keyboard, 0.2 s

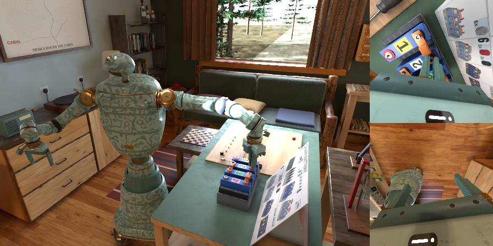R -814 754 1164, 1 100 9, -98 0 17, 110. L 301 657 970, 1 100 -1, 37 -1 -93, 9. Base. Camera 802, -1 41 91, 100 2 0

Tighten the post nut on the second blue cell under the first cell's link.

L> e18 x9
